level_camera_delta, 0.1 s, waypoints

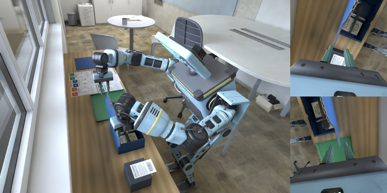R -218 649 924, 8 98 -19, -93 0 -36, 31. L -77 662 606, -8 98 18, 86 -2 50, 36. Base. Camera 899, 3 59 81, 100 -5 0

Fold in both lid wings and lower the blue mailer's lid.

R500500500501500501500 L491494502501508502500 B500500500
